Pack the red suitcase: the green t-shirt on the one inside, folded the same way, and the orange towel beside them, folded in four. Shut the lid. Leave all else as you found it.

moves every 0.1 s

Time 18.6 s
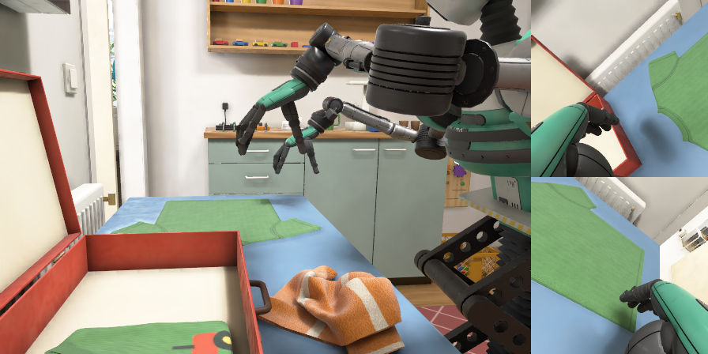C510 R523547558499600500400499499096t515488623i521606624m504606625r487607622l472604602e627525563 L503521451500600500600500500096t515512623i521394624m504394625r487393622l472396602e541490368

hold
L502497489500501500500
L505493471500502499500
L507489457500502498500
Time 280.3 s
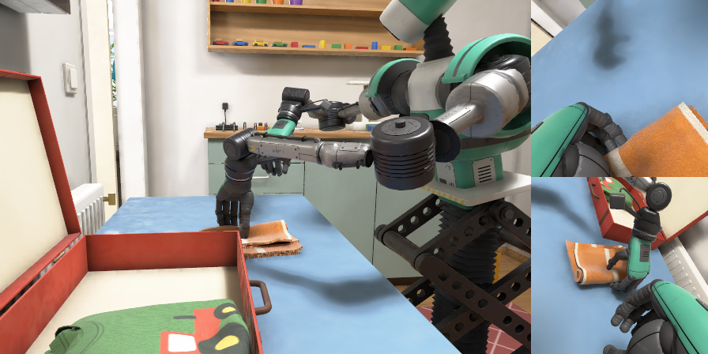C510 R509542520500600500447500415023t515528624i521565625m504565625r487566621l472568609e558509616 L487572479504599484524484404036t515482624i521431625m504431625r487432622l472427609e554518411

L501503496t500496500i500505500m500505500r500506500l500505500
L501503496t500496500i500505500m500505500r500506500l500505500
L501503495t500496500i500505500m500505500r500506500l500505500
L501503495i500505500m500505500r500506500l500505500
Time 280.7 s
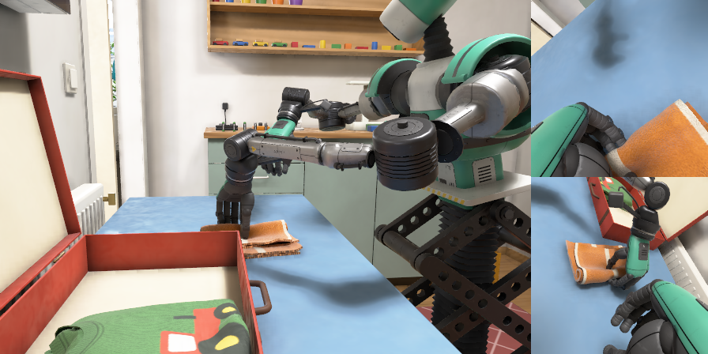C510 R509542520500600500447499415023t515528624i521565625m504565625r487566621l472568609e558509616 L487572477504599485524484404025t516477624i521436625m504437625r487439622l472434609e554519411

L501502495t499497501i500505500m500505500r500506500l500505500
L502502495t499497501i500505500m500505500r500506500l500505500
L502503495t499497501i500506500m500505500r500506500l501505500
L501503495t500495500i500507499m500506499r500506499l501505500
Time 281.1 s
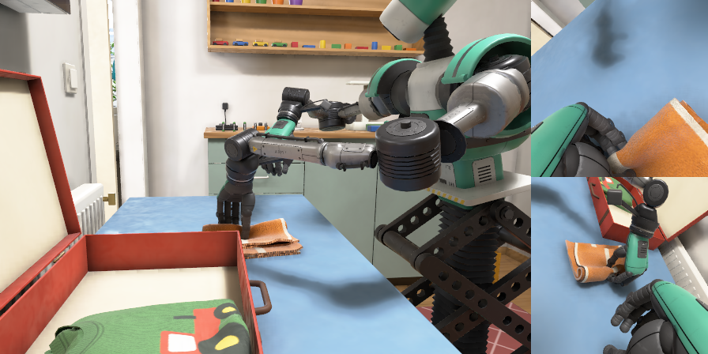C510 R510542520500600500447499415023t515528624i521565625m504565625r487566621l472568609e558509616 L488572476504599485524484404018t515474625i521440626m504442626r487446622l472441609e555519410

L501504494t500494500i500508499m500506499r500507499l500505500
Lt500498500m500507499r500506499l500505500
L501504496i500503499l500505500
Lm500507499l500505500
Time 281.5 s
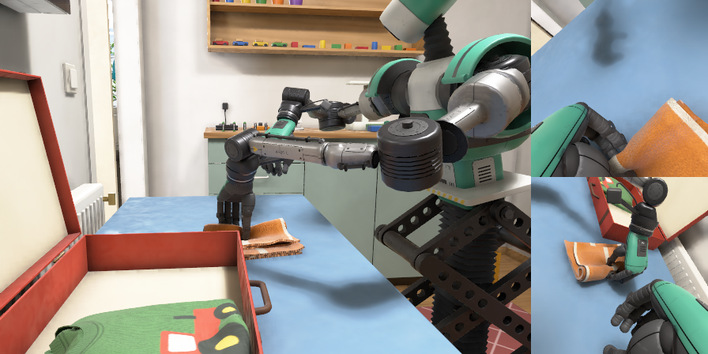C510 R510542520500600500447499415023t515528624i521565625m504565625r487566621l472568609e558509616 L488572475504599485524484404016t515475625i521442626m503446627r487452622l472447609e556519409

Lm500508499l500505500
Lt500493499i499504499m501503498l500503500
Lt501478494i499512496m501506496
L500503498t503463487i498519493m502510494
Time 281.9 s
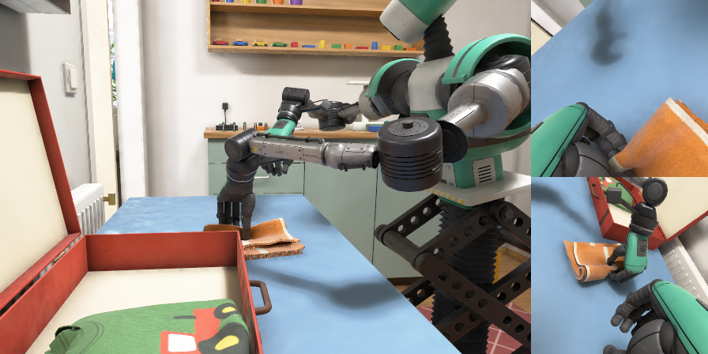C510 R510542520500600500447499415023t515528624i521565625m504565625r487566621l472568609e558509616 L488572475504599485524484404011t515472625i521445626m504447626r487452621l472451609e556519409

Lt505455480i498524489m501514493
hold
L501503498t505461480i500524489m502515492
Lt505460480i498525489m504516493
